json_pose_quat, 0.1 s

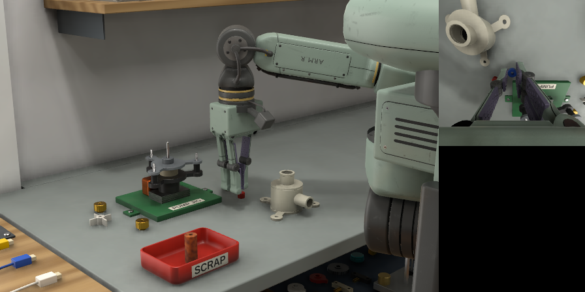R 648 -76 53, 0 0 -100, 0 100 0, 15. Camera -213 703 444, 73 -63 -27, -65 -76 -1
{"arm": {"position": [0.648, -0.076, 0.053], "rotation": [0.001, 0.000, -1.000, 0.000], "gripper": 0.015}}

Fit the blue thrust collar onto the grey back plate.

{"arm": {"position": [0.674, -0.056, 0.100], "rotation": [0.001, 0.001, -1.000, 0.000], "gripper": 0.008}}
